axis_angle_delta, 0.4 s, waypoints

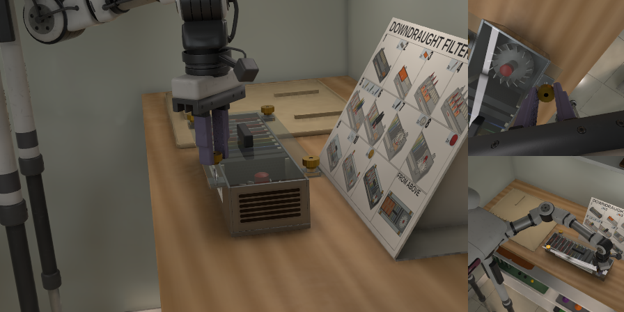R 494 -559 923, 0 -1 -100, -71 -70 0, 25. Base. Camera 393 -1544 1232, 12 94 -30, 99 -15 -6

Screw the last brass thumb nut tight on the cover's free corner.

position: 0.1 0.1 -0.7; gripper: 0.0
base: 0.0 0.0 0.0
